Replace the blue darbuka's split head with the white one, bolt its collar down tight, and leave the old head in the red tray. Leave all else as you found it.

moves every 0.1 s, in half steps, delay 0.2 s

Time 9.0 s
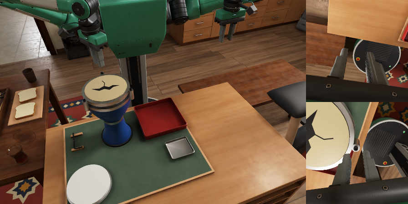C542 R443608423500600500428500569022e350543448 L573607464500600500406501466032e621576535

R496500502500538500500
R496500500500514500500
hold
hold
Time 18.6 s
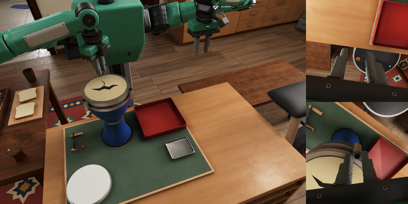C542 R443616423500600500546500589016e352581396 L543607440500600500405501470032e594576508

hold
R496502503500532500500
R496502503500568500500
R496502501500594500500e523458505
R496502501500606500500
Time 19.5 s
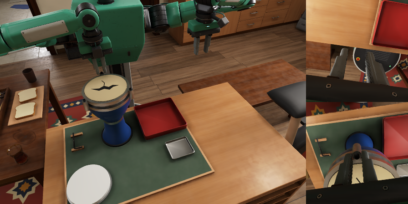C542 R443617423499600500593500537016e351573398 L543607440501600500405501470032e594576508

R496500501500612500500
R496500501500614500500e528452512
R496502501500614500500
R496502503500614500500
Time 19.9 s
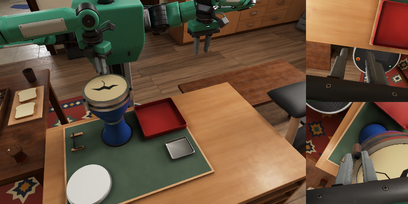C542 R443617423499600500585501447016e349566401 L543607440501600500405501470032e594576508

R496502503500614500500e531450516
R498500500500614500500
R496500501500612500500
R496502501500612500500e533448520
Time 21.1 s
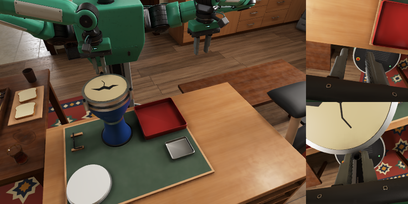C542 R443617423500600500400500491016e349539418 L543607440500600500405501470032e594576508

R496500501500600500500
R496502501500582500500
R496502501500548500500
R496502501500518500500
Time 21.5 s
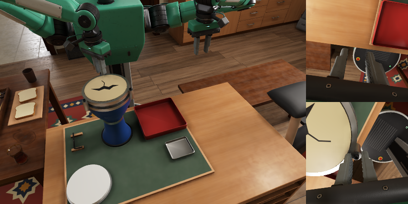C542 R443617423500600500424500565016e352529427 L543607440500600500405501470032e594576508

hold
hold
hold
R498500500498496500483
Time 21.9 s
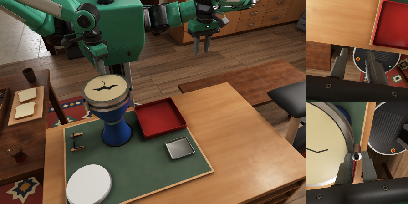C542 R443617423500600500440500580016e353526429 L543607440501600500405501470032e594576508

R498500498498482500500
R496500501500462500500
R496500501500430500500
R496502501500402500500e520532457 L496500501
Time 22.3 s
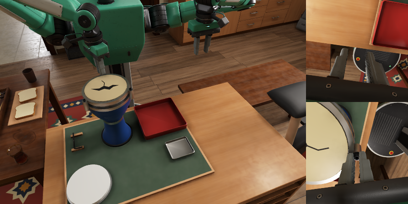C542 R443617423500600500433500574009e353527429 L543607440500600500405500470032e594576508

R496502501500390500500
R496502501500386498500
R496500503500386498500e522540456
R496502503500386498500
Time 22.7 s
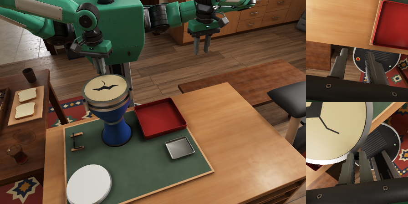C542 R443617423500600500401500513009e350535421 L543607440500600500405501470032e594576508

R496502503500386500500
R496502503500388500500e531536463
R496502503500388500500
R496502503500386498500e532534469
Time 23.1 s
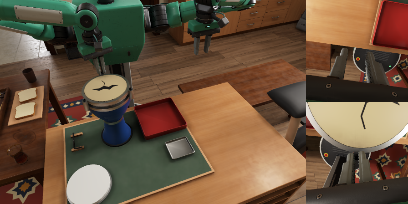C542 R443617423500600500424500435008e348545413 L543607440500600500405501470032e594576508

R496502503500386498500
R496502503500386500500
R496500503500386500500e540530472
R496500503500386500500
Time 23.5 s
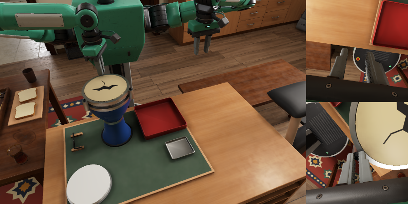C542 R443617423500600499496500400008e347554408 L543607440500600500405501470032e594576508

R496500503500388500500
R496500503500388500500e541528476
R496500503500386500500
R498500502500386500500e539528476
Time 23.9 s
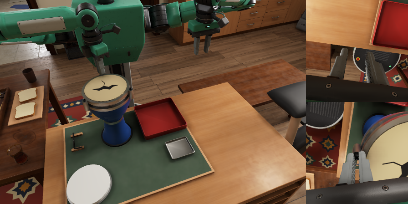C542 R443617423500600500571500430008e348563403 L543607440500600500405501470032e594576508

R498500502502386500500
R498500502502386500500e542524480
R498500502500386500500
R498500502500388498500
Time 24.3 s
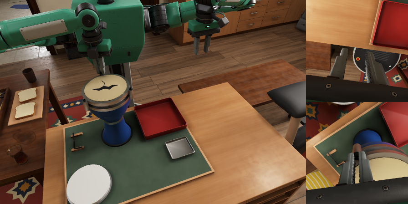C542 R443617423499600500600501505008e350571399 L543607440501600500404501470032e594576508

R498500502500386498500e544528482
R498502502500390498500
R498502502500416500500
R498502502500450500510
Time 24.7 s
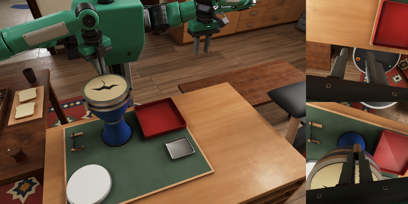C542 R443617423500600500563500577008e352578397 L543607440501600500405501470032e594576508

R498502502500502500500
R496502501500548500500e526472500
R496500501500584500500
R496500501500604498500
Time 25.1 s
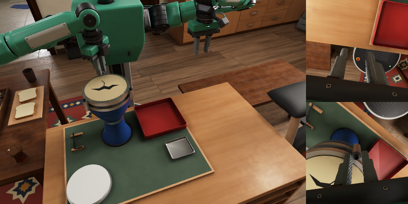C542 R443617423499600500546500589018e353582395 L543607440500600500405500470032e594576508

R496502501500614500500e523460505
R496502501502614500500
R498500500500614500500e523452509
R498500502500614500500
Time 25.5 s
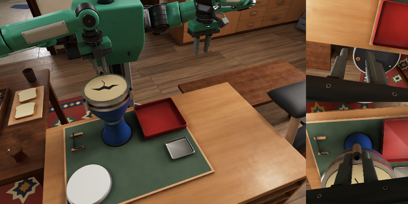C542 R443617423499600500594501533018e351576398 L543607440501600500405501470032e594576508

R496500503500614500500
R496502501500612500500e526454510
R496502501500612500500
R496500501500614498500
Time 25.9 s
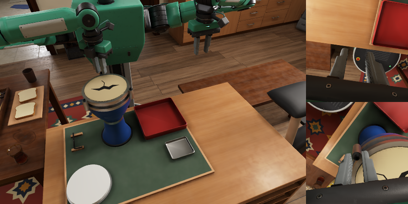C542 R443617423499600500588501452018e349568401 L543607440500600500405501470032e594576508

R496500501500614498500e528452514
R496502501500614500500
R498502500500614500500
R498502500500612500500e533448520
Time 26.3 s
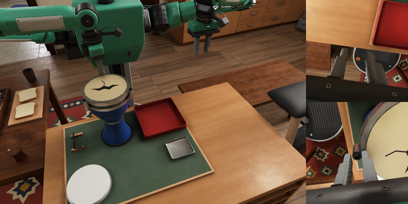C542 R443617423500600500524500403018e348560405 L543607440501600500404501470032e594576508

R496500501500612500500
R496500501500614500500
R496500501500614500500e538446523
R496500501500614500500
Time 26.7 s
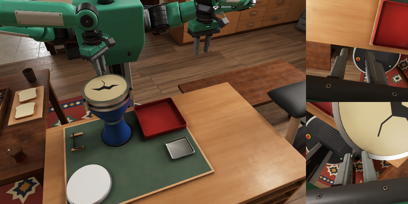C542 R443617423500600500445500416018e348551410 L543607440500600500405501470032e594576508

R496500503500614500500
R496502501500612500500e545444532
R496502501500612500500
R496500501500614500500
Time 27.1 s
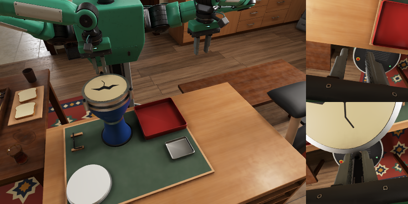C542 R443617423500600500401500485018e348542416 L543607440501600500405501470032e594576508

R496500501500614500500
R496502501500610500500e557442544
R496502501500596500500
R498500500500578500500
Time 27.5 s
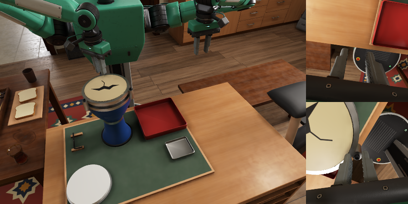C542 R443617423500600500422500562018e351531424 L543607440501600500405501470032e594576508

R496500501500544500500
R496502501500516500500
hold
hold
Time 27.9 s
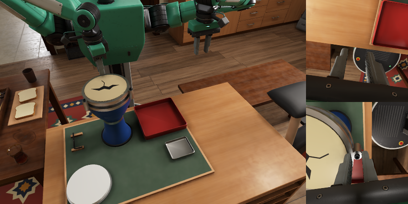C542 R443616423500600500457500590018e355524432 L543607440500600500405501470032e594576508

hold
R496502503500494500482
R496502501500472500500
R496502501500444500500
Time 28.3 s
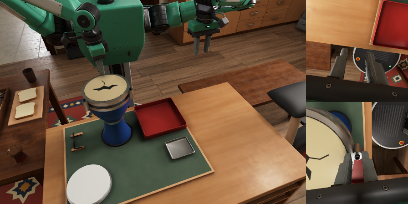C542 R443617423500600500458500591018e355524432 L543607440500600500405501470032e594576508

R496502501500416500500
R496502501500396500500
R496502501500388500500
R496502501500386500500e520540455
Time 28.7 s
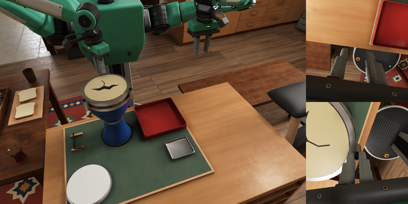C542 R443617423500600500422500562008e352529427 L543607440500600500405501470032e594576508

R496502501500386498500
R496502501500386498500
R498502500500386498500e529536460
R498502500500386500500
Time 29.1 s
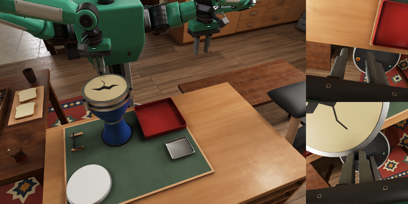C542 R443617423500600500401500484008e349539418 L543607440500600500405500470032e594576508

R498502500500386500500
R498502500500388498500e532536467
R498502502500388498500
R498502502500386498500e534532471
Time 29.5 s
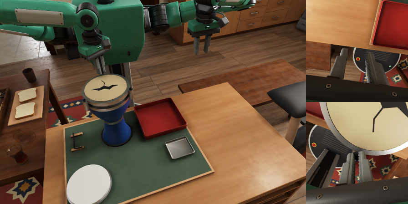C542 R443617423499600500437499422008e348549411 L543607440501600500405501470032e594576508

R498502502500386500500
R498502502500386500500e536530473
R498502502502386498500
R498502502502386498500
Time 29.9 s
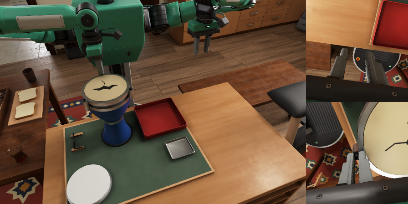C542 R443617423500600499525500403008e348558406 L543607440501600500405501470032e594576508

R498502502500388500500e539530474
R498502502500388500500
R498502502500386500500e539526478
R498502502500386498500
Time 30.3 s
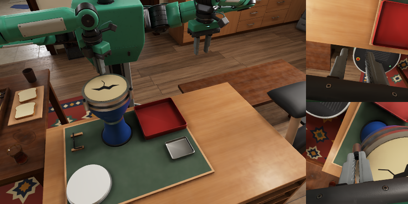C542 R443617423500600500588500453008e349566401 L543607440501600500405501470032e594576508

R498502502500386498500e542526480
R496502503500386500500
R496502503500386500500
R496502503500390500500e546526483
